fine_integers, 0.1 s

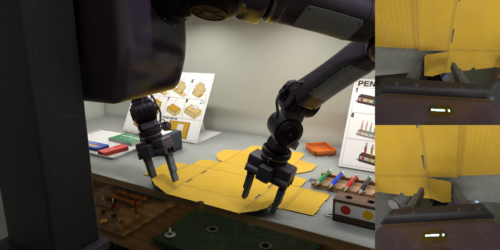R 380 -154 827, 0 30 -95, 0 -95 -30, 70. L 380 152 827, 0 -30 -95, 0 -95 30, 70. Base. Camera -454 -544 1264, 79 57 -25, 58 -82 -5
38039,-15366,82686,-28384,21,42,7000,37956,15172,82681,28337,3,13,7000,0,0,0

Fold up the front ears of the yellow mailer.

38041,-13977,85109,-27947,23,60,7000,37918,13735,85106,27901,5,4,7000,14,21,2
